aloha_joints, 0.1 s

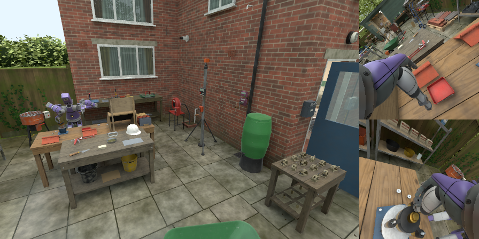R joints 157 16 -129 85 123 -106 172, 499 -155 975, -1 0 -100, -52 -85 0, 19, tips 15 29 124, 24 63 125, 6 62 124, -10 41 64. L joints 134 64 -65 114 81 -96 48, 499 252 1097, 0 0 -100, -100 0 0, 72, tips 15 12 123, 15 -106 124, 6 -44 74, -10 -40 66. Torso joints 335. Base. Camera 4046 599 2097, -86 39 -34, 41 91 1
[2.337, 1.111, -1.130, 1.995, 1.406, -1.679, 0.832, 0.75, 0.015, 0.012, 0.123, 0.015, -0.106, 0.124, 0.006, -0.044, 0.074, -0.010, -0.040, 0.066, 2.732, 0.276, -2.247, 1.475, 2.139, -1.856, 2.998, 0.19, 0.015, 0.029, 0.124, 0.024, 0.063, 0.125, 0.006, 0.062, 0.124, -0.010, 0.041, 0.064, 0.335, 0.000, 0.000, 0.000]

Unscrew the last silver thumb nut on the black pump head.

[2.338, 1.108, -1.130, 1.995, 1.405, -1.681, 0.834, 0.75, 0.015, 0.012, 0.123, 0.016, -0.106, 0.124, 0.006, -0.044, 0.074, -0.010, -0.040, 0.066, 2.811, 0.283, -2.282, 1.629, 2.020, -1.749, 2.778, 0.04, 0.017, 0.041, 0.121, 0.022, 0.055, 0.123, 0.006, 0.058, 0.123, -0.010, 0.041, 0.061, 0.335, 0.000, 0.000, 0.000]
